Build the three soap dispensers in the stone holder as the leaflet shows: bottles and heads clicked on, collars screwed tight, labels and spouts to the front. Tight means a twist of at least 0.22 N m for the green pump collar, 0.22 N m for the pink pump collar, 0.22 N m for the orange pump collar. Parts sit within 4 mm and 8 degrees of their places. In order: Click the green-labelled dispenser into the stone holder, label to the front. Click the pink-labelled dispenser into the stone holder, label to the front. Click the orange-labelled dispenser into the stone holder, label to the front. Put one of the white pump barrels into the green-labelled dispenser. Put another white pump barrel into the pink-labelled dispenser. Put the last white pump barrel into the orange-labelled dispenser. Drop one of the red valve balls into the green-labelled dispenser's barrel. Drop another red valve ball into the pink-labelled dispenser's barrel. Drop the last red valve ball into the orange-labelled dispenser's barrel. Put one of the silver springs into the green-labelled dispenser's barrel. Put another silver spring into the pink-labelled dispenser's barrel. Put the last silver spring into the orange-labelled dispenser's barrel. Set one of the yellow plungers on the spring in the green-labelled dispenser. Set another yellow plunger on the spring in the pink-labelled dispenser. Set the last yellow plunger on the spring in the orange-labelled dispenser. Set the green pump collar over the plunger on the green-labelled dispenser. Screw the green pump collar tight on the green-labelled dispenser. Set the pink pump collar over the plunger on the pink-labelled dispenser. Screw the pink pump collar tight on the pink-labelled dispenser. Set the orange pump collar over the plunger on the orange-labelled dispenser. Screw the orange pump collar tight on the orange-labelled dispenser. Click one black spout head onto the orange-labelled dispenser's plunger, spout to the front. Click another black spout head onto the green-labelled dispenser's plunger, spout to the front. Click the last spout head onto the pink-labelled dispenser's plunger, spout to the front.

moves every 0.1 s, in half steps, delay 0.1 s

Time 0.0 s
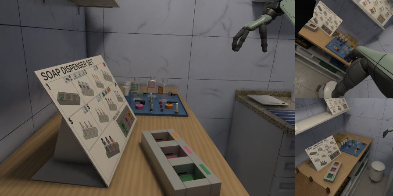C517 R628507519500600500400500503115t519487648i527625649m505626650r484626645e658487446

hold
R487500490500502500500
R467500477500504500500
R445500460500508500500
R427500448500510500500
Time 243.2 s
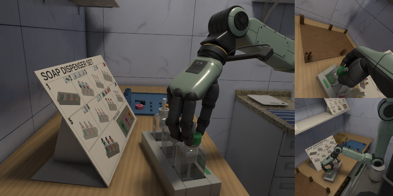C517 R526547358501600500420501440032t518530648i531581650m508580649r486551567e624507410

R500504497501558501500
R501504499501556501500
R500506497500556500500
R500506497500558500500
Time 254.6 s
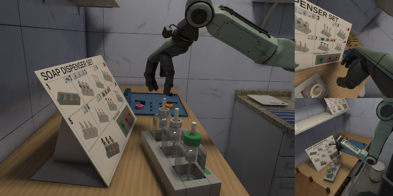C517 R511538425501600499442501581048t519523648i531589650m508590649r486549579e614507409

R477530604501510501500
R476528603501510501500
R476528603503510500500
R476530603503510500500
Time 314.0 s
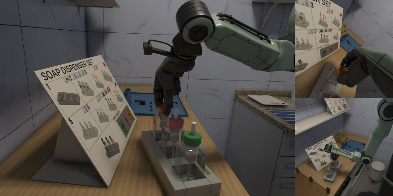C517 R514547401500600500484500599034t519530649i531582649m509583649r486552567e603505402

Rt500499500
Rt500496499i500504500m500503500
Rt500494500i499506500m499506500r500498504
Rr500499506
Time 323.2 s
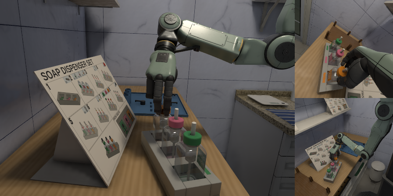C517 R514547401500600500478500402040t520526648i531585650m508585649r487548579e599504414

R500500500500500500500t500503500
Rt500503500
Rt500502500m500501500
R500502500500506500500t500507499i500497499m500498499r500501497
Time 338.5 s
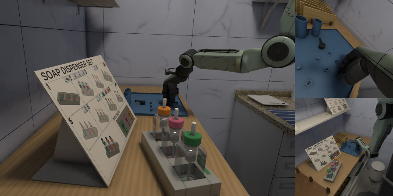C517 R531576510500600500466500594018t519537648i530574650m508575649r487548576e607505425

R499496499r500500497
R499474499r500501497
R499450490t500504499i500497499r500501497
R494442462500496500500t500503499m500498500r500501498
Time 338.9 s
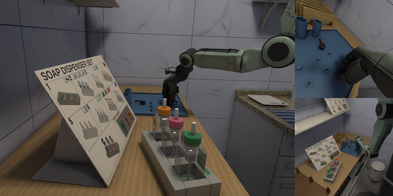C517 R531574510500600500466500594018t520537648i530574650m508575649r487549573e608505424

R491444429499494499500t500504499
R490452411499494499500t501506499r500501500
R487458405500494500500m500497499r500501499
R487464402499492501500i499497499
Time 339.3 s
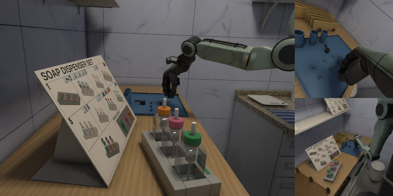C517 R530562497500600501463500593018t519537648i531574650m508575650r487550571e613506418

R487466402497492500500
R486466401499492499500
R486464401499494499500
R486464401497494500500
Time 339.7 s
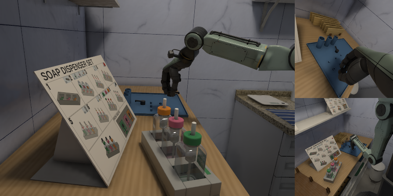C517 R527553476500600501458499591018t520537649i530574650m508575650r487551570e620507411

R486464401497492500500
R486464401497492500500
R487464402497494500500
R487464402499492499500
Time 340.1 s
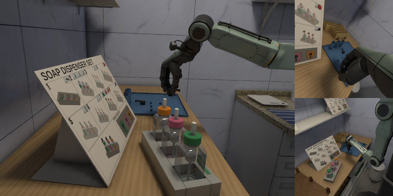C517 R524545454499600501454499589018t520537649i530574650m508575650r487551570e624507409

R486464401499492499500
R486464401497492500500
R486464401496492498500
R486464401497494497500
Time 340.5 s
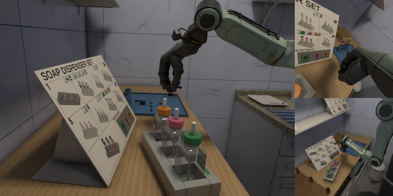C517 R522537433499600501449499586018t520537649i530574650m508575650r487551570e623507409

R486464401499494499500
R486468403499492499500
R487476411497494500500
R492500439497496500500
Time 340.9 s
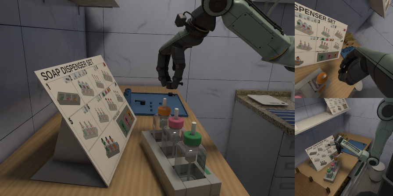C517 R519530412500600501445499584018t520537649i530574650m508575650r487551570e616507407

R495524472
R497522491
R499508499
hold
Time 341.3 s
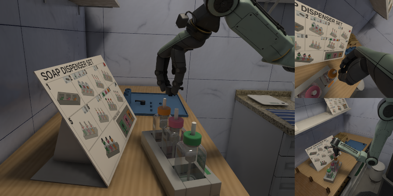C517 R518532403500600500444500583018t520537649i530574650m508575650r487551570e614507406

hold
R497502494507500504500
R496502490514500509500
R496502484519498512500
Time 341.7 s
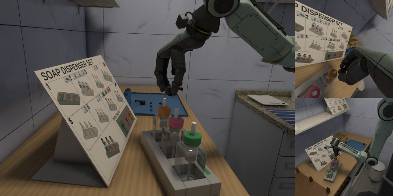C517 R517532403499600502444498583018t520537649i530574650m508575650r487551570e614507406

R495504480522498515500
R495508480524500516500
R496510484524500516500
R500510489518500513500
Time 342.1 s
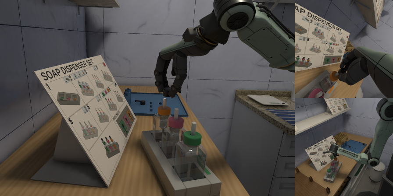C517 R516533400488598518445478580018t520537649i530574650m508575650r487551570e616507406

R503510494511500509500
R501510499506500503500
R499508501
R497506506
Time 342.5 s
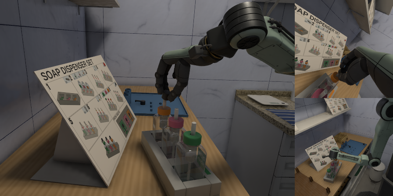C517 R516535399482594528447467578018t520537649i530574650m508575650r487551570e618507406

R495502510499500499500
R494500511490500493500
R494500508479500487500
R496500507475500482500
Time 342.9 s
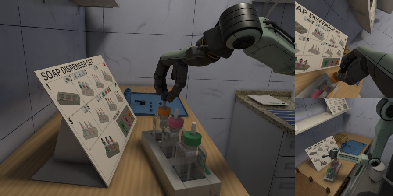C517 R515536400484595525446470579018t520537649i530574650m508575650r487551570e617507406

R494500505475500482500
R494500505475500482500
R497500506476500484500
R498500504486500491500
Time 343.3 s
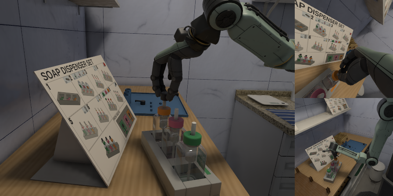C517 R514536401497600506443493582018t520537649i530574650m508575650r487551570e613506405

hold
hold
R501502499500500500500t501510497i500496499m500496499
R500500500t502522493i499490497m499491496r500500501
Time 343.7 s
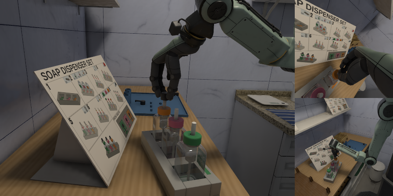C517 R514536401501600500443501582018t520537649i530574650m508575650r487551570e611506405

Rt504534486i498484494m499484493
Rt504536484i497481493m499482491r500500499
Rr500501498
R500502500m499482492
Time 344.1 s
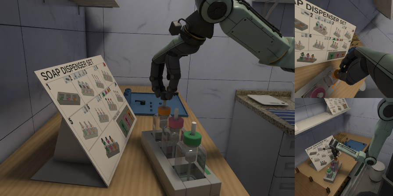C517 R514536401501600500443501582015t520540648i531573650m508574650r487551570e611506405

R500504500r500501498
R500512500t504534485
R500518500
R500522500
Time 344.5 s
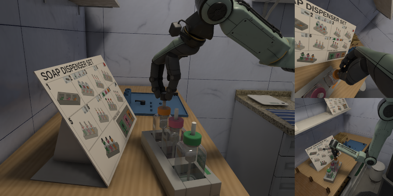C517 R514536401500600500443500582014t520541648i532573650m507574649r487552567e611506405

R500528500
R500534500
R503532500
R501534501
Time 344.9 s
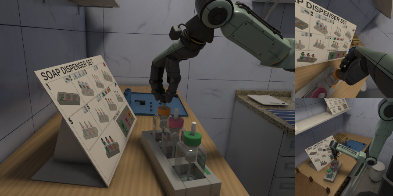C517 R514538401500600500443500582014t520540648i531573649m507574649r487552567e612506405

hold
hold
hold
R501516501t502519494i498491497m500491497
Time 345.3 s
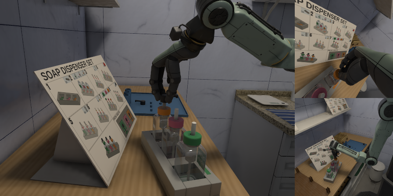C517 R514538401499600500443500582014t520540648i531572649m507573648r487552567e612506405

R501502501t500501500i500500501m500499500
R500500500t500499500i500501500m500501500
hold
Rt500500499i500501499
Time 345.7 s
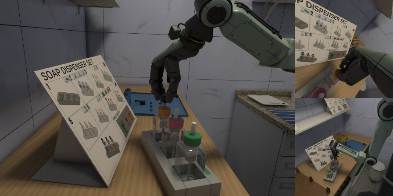C517 R514538401501600500443501582018t520537648i532574650m506575649r487552567e612507405

Ri500501500m500501500
Rt500496500i500505500m500505500r500500501
Rt500491500i499510500m501510500r500498505
Rt500491501m501510501r500499506
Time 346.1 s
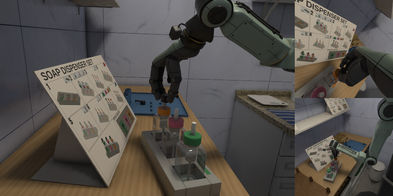C517 R514538401501600500443501582024t520535648i532577649m506578649r487552568e612506405

Rt500495501m501504501r500499506
R500486500i500501501m501499501r500499506
R500460500t500501500r500498505
R501446518500496500500t500502500i500498500r500498505
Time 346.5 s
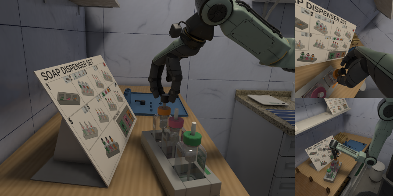C517 R514536401501600500443501582037t519528649i531584650m508584650r487550576e612506405

R507452551500490500500m500499500
R513472581500486500500
R516494598500484500500
R515508604500484500500
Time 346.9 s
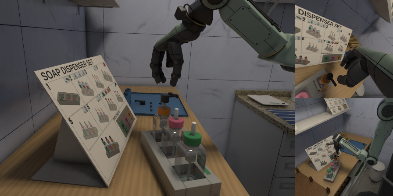C517 R516527413501600500437501577034t520530649i531583650m508583650r487548580e613507407

R516512601501484501500
R516512598501484501500
R514510599501484501500
R514512599501484501500
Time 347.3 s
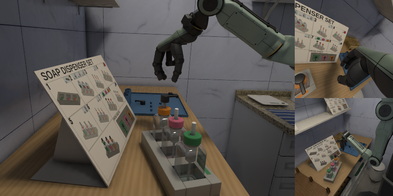C517 R520529435501600499427502569034t520530649i531583650m508583650r487548580e621507410

R514512599501486501500
R516512601501486501500
R514512602503484500500
R515512604503484500500
